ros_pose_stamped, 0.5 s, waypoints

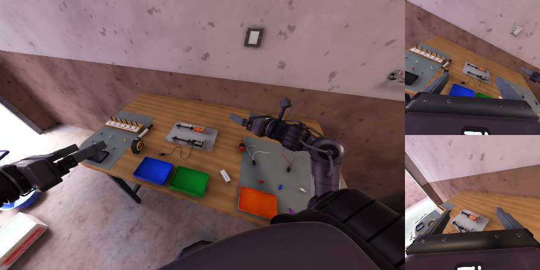R 478 -352 265, 95 18 -24, 11 -96 -27, 110. L 458 176 324, 71 -61 -35, -52 -79 33, 110. Camera 128 -30 609, 65 -26 -72, -37 -93 0
right_pose: {position: {x: 0.4782, y: -0.3520, z: 0.2648}, orientation: {x: -0.786, y: 0.041, z: -0.599, w: 0.143}}
right_gripper: {position: 0.1100}
left_pose: {position: {x: 0.4581, y: 0.1764, z: 0.3244}, orientation: {x: 0.808, y: -0.143, z: 0.493, w: 0.289}}
left_gripper: {position: 0.1100}

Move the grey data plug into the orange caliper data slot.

right_pose: {position: {x: 0.4849, y: -0.3379, z: 0.2546}, orientation: {x: -0.801, y: 0.061, z: -0.580, w: 0.131}}
right_gripper: {position: 0.0700}
left_pose: {position: {x: 0.4582, y: 0.1765, z: 0.3246}, orientation: {x: 0.808, y: -0.143, z: 0.493, w: 0.289}}
